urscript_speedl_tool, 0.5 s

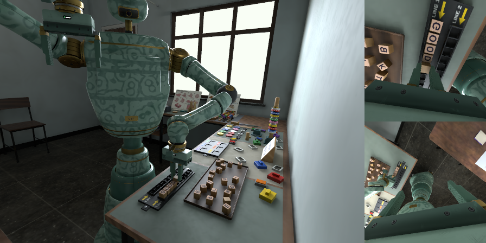R -305 -32 517, 0 100 0, -96 0 -27, 110. L -9 388 631, 1 100 2, -87 0 49, 21. Base. Camera 437, 1 24 97, 100 -4 0

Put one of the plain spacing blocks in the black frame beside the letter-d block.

speedl(in_tool([0.000, 0.000, 0.000, 0.00, 0.00, 0.00]), a=5) # right
rq_move(0) # right
speedl(in_tool([0.001, 0.001, 0.033, 0.00, 0.00, 0.00]), a=5) # left
rq_move(225) # left
set_base([0.000, 0.000, 0.000])
